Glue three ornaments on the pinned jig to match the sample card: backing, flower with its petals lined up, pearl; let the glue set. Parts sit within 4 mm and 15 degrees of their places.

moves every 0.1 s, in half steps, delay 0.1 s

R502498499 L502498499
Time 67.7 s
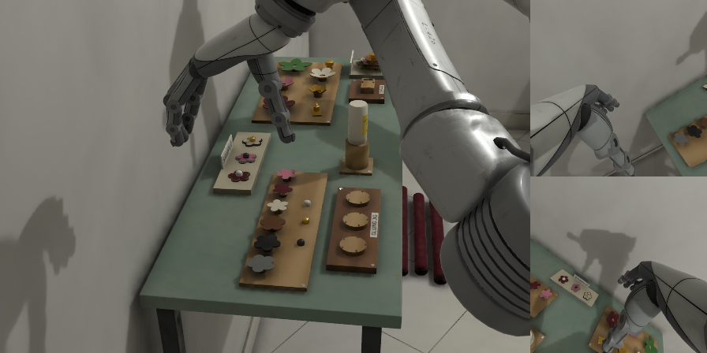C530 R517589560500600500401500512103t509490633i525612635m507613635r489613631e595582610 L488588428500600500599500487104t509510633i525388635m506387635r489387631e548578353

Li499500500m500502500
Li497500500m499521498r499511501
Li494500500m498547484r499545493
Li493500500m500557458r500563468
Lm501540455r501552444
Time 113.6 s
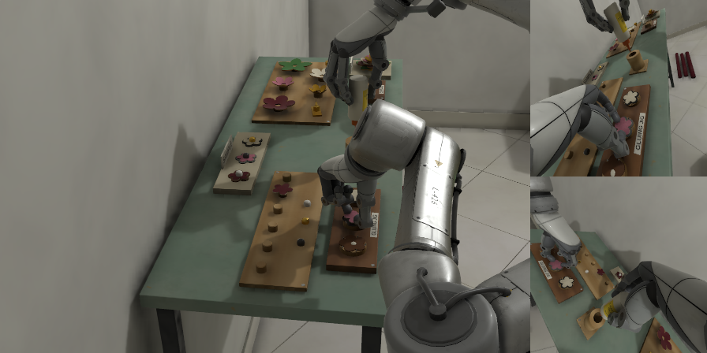C530 R535623529500600500404500473028t515526635i526569636m506572635r489564631e594597612 L528655479503600502548500412008t517467622i518433623m507452570r489455562e539619367

Lt500501500i500499500
hold
Lt500502500i500498500
Lt500502500i500498500m500500501
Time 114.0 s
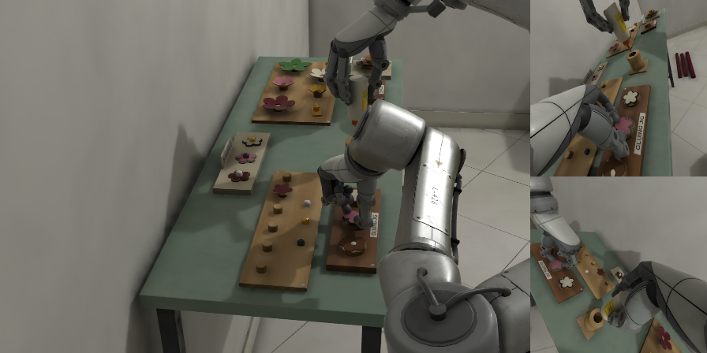C530 R535623529500600500404500473028t515527634i525570636m506572635r489564631e594597612 L528655479503600502548500412010t517468622i518432624m507452570r489455562e539619367

Lt499505500i499495500m500500503r500501503
Lt499506500i499492500m500501506r500501506
Li498492500m500500506r500501506
Lm500500506r500501505
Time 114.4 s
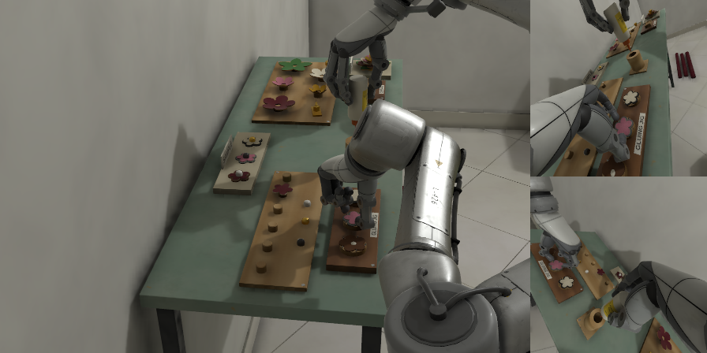C530 R535623529500600500404500473028t515527634i525570636m506572635r489564631e594597612 L528655479503600502548500412020t516474622i517423623m507453576r489456568e539618367

Li500499500
Li500501500m500500503r500500502
L501494498
L501486498500498500500i500501500
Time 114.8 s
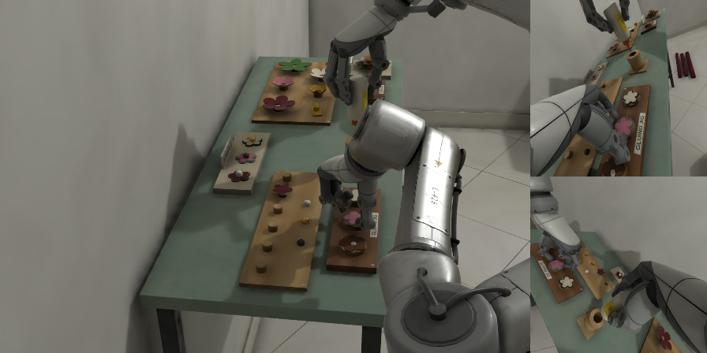C530 R535623529500600500404500473028t515527634i525570636m506572635r489564631e594597612 L528654479503600502548500412020t516475622i517423623m507453580r489457571e539618367

L492474506501490498500
L478466519502478499500
L460468535502470499500
L441476551502468499500
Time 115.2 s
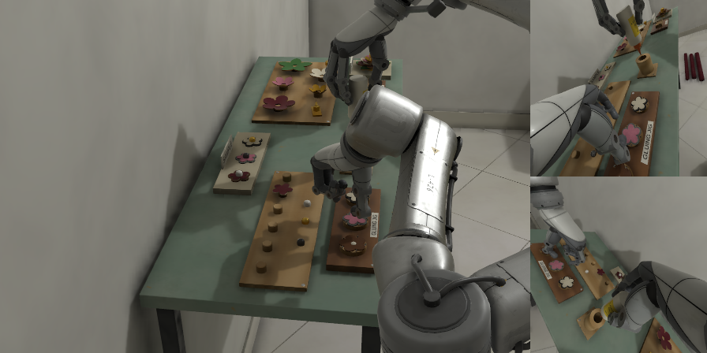C530 R535623529500600500404500473028t515527634i525570636m506572635r489564631e594597612 L522649484505600504561500421020t516475622i517424623m507453580r489457571e536616372

L428486562503468497500
L425494565503468497500
L428500562504468499500
L436506556504468501500
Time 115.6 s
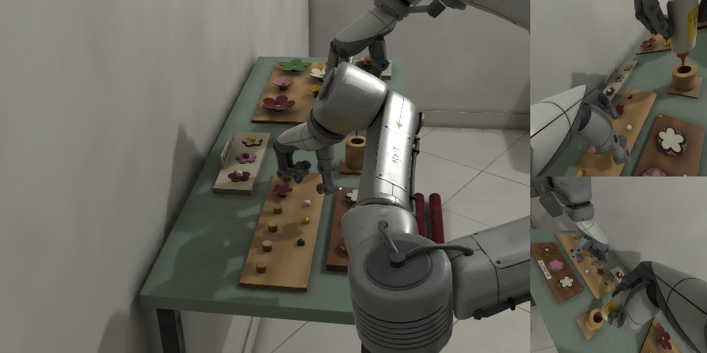C530 R535623529500600500404500473028t515527634i525570636m506572635r489564631e594597612 L507648497507600507578499437020t516475622i517424623m507453580r489457571e531616388

L450510543504468501500
L466514528502472501500
L479512515502480501500
L492506506
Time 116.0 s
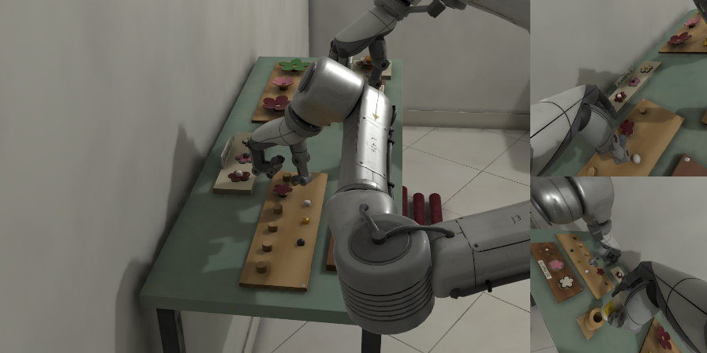C530 R535623529500600500404500473028t515527634i525570636m506572635r489564631e594597612 L500650503506599509587499451020t516475622i517424623m507453580r489457571e529619398

hold
hold
hold
L501512496e501504496
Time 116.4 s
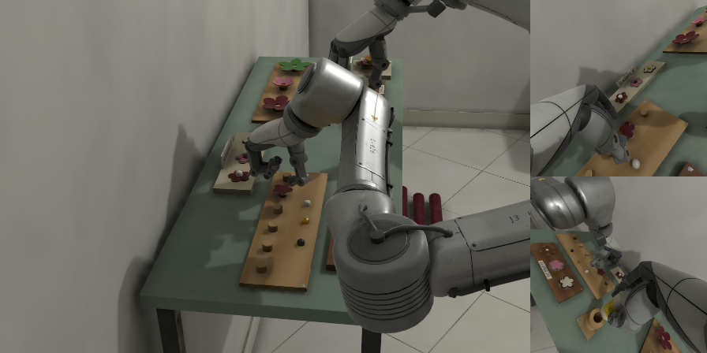C530 R535623529500600500404500473028t515527634i525570636m506572635r489564631e594597612 L500651503505599509587500451020t516475622i517424623m507453580r489457571e529619398

L501526496e503512495
L501530496
L502522499
L502510499
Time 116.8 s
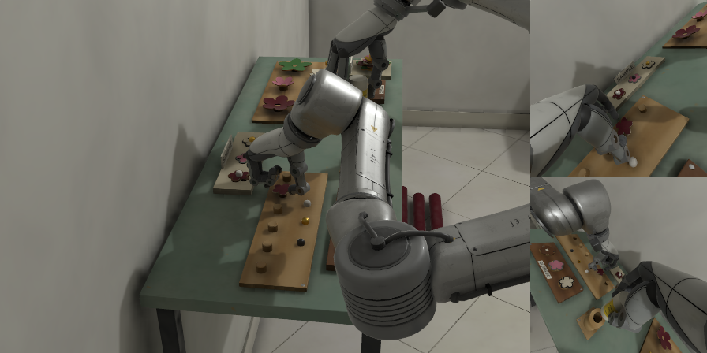C530 R535623529500600500404500473028t515527634i525570636m506572635r489564631e594597612 L500656503505599509587500451020t516475622i517424623m507453580r489457571e530621397

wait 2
Lt500498500i500501500
Lt501495500i501505500
Lt501495500
Lt501495500i501505500
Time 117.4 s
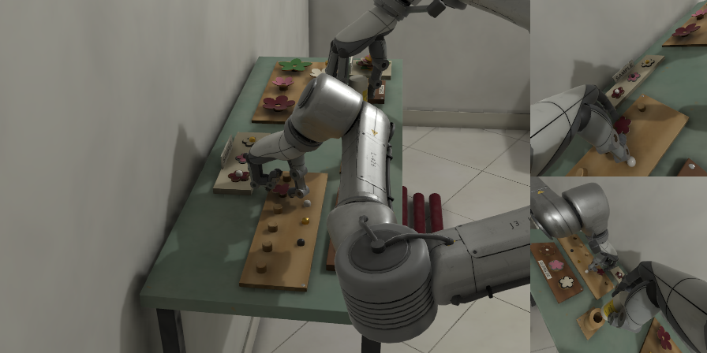C530 R535623529500600500404500473028t515527634i525570636m506572635r489564631e594597612 L500656503505599509587500451014t516471622i518428623m507453580r489457571e530622397

Lt501495500i500505500
Lt501495500i500505500
Lt500499500i500501500
Lt500497499i500503499m500500499r500500499
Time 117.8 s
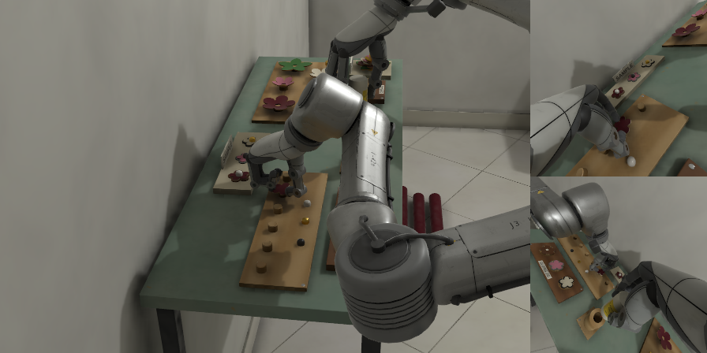C530 R535623529500600500404500473028t515527634i525570636m506572635r489564631e594597612 L500656503505599509587500451010t517468623i518431624m507453580r489457571e530622397

Lt500495498i501504498m500500496r500500497
L501492498t500495498
L503484497500504500500t500494498i501505498m500500497r500500497
L511474482499514502500t500496499m500500497r500500497
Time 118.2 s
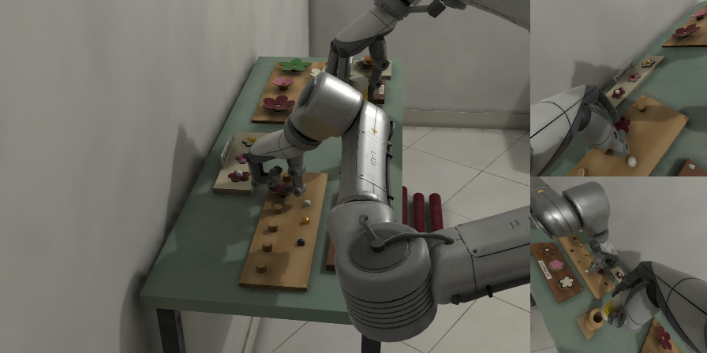C530 R535623529500600500404500473028t515527634i525570636m506572635r489564631e594597612 L500655502505599509587500450007t517466622i518432623m507453576r489457568e530621397

L522466464499522502500t500496499m500500497r500500497
L539468440499526502500t500496499m500500497r500499497
L550476420498526501500t500496499m500500497r500499497
L556484411498528501500
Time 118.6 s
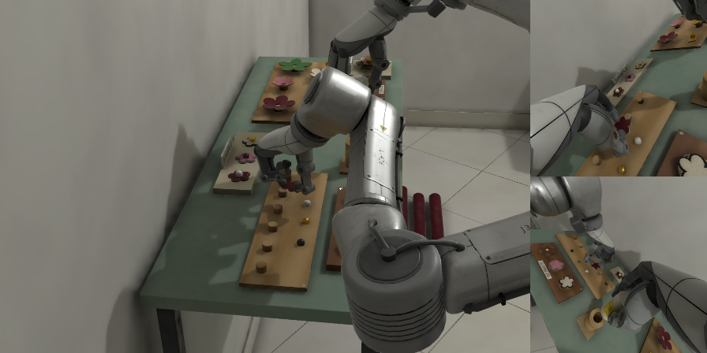C530 R535623529500600500404500473028t515527634i525570636m506572635r489564631e594597612 L507649492505600507577501437007t517466622i518432623m507453572r489456564e532618384

L557490409498528501500t500496499m500499497r500499498
L557496409498528501500e538484402
L557502409498528501500e544478402
L553506417496528501500
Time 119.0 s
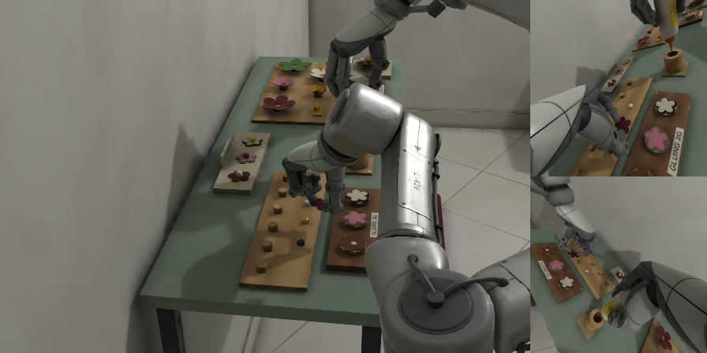C530 R535623529500600500404500473028t515527634i525570636m506572635r489564631e594597612 L519649471503600505561502421008t517466622i518432623m507452569r489455562e540615363

L545510429496526499500
L534514449498524499500
L521516466498520499500
Rt500509498i500493498 L510512484498512499500
